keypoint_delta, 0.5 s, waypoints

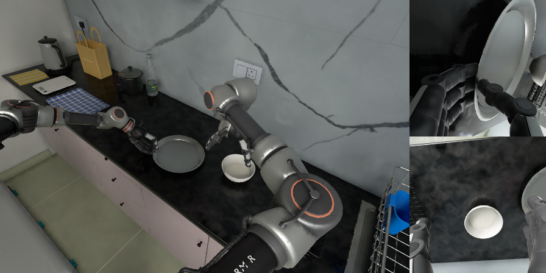R 116 544 552, 0 100 0, -80 0 60, 126, tips 0 -75 145, 23 74 147, 0 74 147, -23 74 147. L -200 780 802, 70 71 -9, 70 -70 -9, 0, tips 0 8 143, 23 -6 145, 0 -6 145, -23 -5 145. Camera 817, 4 65 76, 100 -6 0

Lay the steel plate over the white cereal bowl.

R500500500 L477500503542427497549443496t500474484i500513494m500514493r500513494
